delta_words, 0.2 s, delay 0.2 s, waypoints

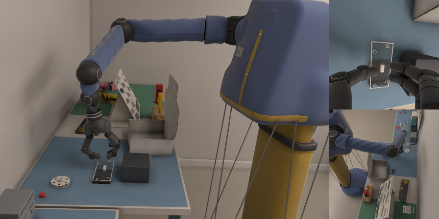R -203 601 1104, 22 98 2, 97 -22 9, 22, tips 0 -23 158, 15 22 160, -15 22 160. Camera 666, 3 32 95, 100 -8 0

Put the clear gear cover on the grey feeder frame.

R right 5 down 10 near 14 tipaway 1 tipright 1t500500500i500500500m500499500
